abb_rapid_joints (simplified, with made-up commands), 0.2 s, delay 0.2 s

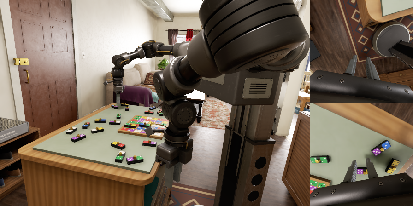R joints 100 62 -126 74 -64 12 -83, 490 -598 79, 0 1 -100, 12 -99 -1, 26. L joints 96 41 -123 132 -65 -15 -60, 372 276 67, 0 0 -100, -83 -55 0, 26. Torso joints 789. Base. Camera 545 701 413, -24 -94 -25, -97 23 5
T_ROB_R: MoveAbsJ [99.5,61.8,-126.0,73.7,-64.4,12.2,-83.5], v10, fine, tool0;
T_ROB_R: g_MoveTo 26.2;
T_ROB_L: MoveAbsJ [96.0,40.6,-122.9,131.6,-64.6,-15.0,-60.4], v10, fine, tool0;
T_ROB_L: g_MoveTo 25.7;
Set_torso [789.1];
Set_base [0.0,0.0,0.0];

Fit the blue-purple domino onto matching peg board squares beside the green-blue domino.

T_ROB_R: MoveAbsJ [92.8,55.1,-126.1,48.7,-64.2,22.5,-121.2], v500, fine, tool0;
T_ROB_L: MoveAbsJ [96.3,40.7,-122.8,131.9,-64.8,-14.8,-60.0], v20, fine, tool0;
Set_torso [787.0];
Set_base [0.1,0.0,0.0];
